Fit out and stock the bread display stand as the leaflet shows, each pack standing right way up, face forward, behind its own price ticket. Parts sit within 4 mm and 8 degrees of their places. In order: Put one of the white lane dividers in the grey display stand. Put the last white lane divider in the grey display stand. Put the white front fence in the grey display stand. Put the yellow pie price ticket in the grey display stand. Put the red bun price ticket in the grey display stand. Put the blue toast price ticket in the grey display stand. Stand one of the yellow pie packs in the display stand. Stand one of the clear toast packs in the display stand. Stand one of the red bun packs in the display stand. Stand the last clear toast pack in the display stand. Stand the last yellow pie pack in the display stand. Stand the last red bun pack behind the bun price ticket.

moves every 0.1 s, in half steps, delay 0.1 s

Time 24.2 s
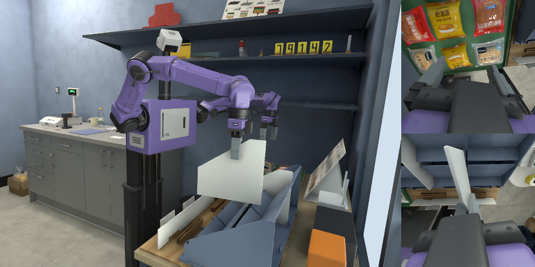C509 R527553448500600500465500406008e447482470 L588563582499600500426500433094e546513654

R518496492
hold
hold
hold
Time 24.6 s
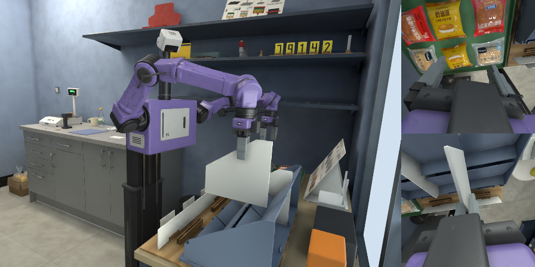C509 R531552446500600500453500411008e452483471 L589563582499600500426500433094e546513654

hold
hold
R503504502500502500500
R506510501
R508514498
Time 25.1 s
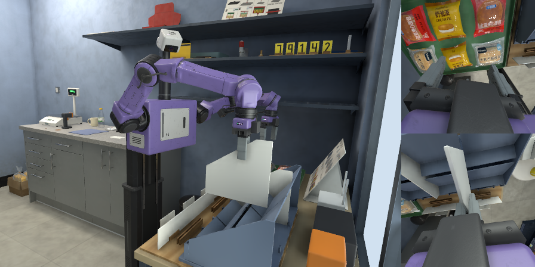C509 R531552446500600500453500412008e452484471 L588563582499600500426500433094e546513654

R509516496
R512516495
R513518493
R519526490
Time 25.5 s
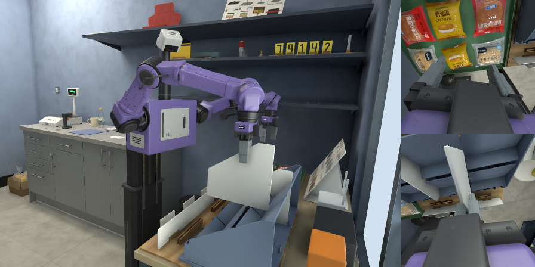C509 R533555445500600500453500412008e454485471 L588563582499600500426500433094e546513654

R524534486
R532546483
R535554483
R529560484500500500500
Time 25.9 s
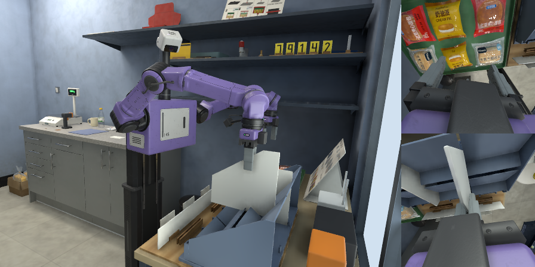C509 R537561443500600500453500412008e458490470 L588563582499600500426500433094e546513654

R523564488
R514568492
R506570497e514536487
R502568501
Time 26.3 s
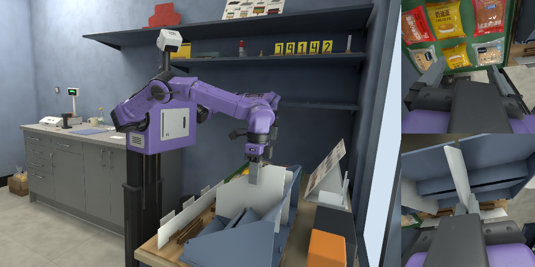C509 R541572441500600500453500412008e464497470 L588563582499600500426500433094e546513654

R499560502
R500540500
hold
hold
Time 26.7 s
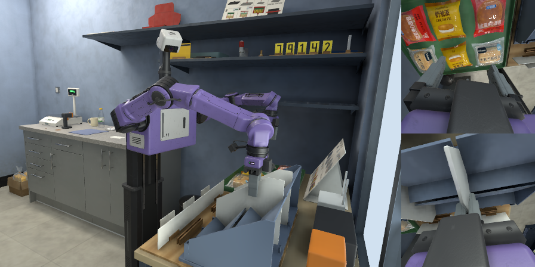C509 R541581441500600500452500412008e465502468 L588563582499600500426500433094e546513654

hold
hold
R499502502
R499506502
R500510500
